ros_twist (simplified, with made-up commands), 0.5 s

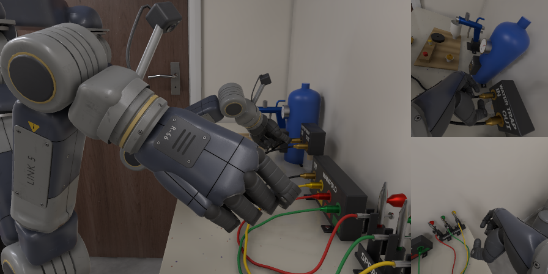R 482 -351 1021, 52 48 -71, 68 -73 0, 16, tips 17 25 106, 17 69 107, 6 43 74, -10 40 66, -21 40 59. L 644 212 893, 81 -15 -57, 4 -95 31, 9, tips 18 -30 106, 18 -64 108, 6 -43 74, -10 -40 68, -21 -39 59. Base. Camera 434 -664 1179, -3 96 -29, 100 4 0

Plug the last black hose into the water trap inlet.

right_twist: {linear: {x: 0.000, y: 0.000, z: 0.000}, angular: {x: 0.00, y: 0.00, z: 0.00}}
right_gripper: {position: 0.017}
right_thumb: {thumb_x: 0.000, thumb_y: 0.000, thumb_z: 0.000}
right_index: {index_x: 0.000, index_y: 0.000, index_z: 0.000}
right_middle: {middle_x: 0.000, middle_y: 0.000, middle_z: 0.000}
right_ring: {ring_x: 0.000, ring_y: 0.000, ring_z: 0.000}
right_little: {little_x: 0.000, little_y: 0.000, little_z: 0.000}
left_twist: {linear: {x: -0.003, y: -0.001, z: -0.001}, angular: {x: 0.00, y: 0.00, z: 0.00}}
left_gripper: {position: 0.001}
left_thumb: {thumb_x: 0.000, thumb_y: -0.009, thumb_z: 0.001}
left_index: {index_x: 0.000, index_y: 0.010, index_z: 0.000}
left_middle: {middle_x: 0.000, middle_y: 0.000, middle_z: 0.000}
left_ring: {ring_x: 0.000, ring_y: 0.000, ring_z: -0.002}
left_little: {little_x: 0.000, little_y: 0.000, little_z: 0.000}
cmd_vel: {linear: {x: 0.000, y: 0.000}, angular: {z: 0.000}}
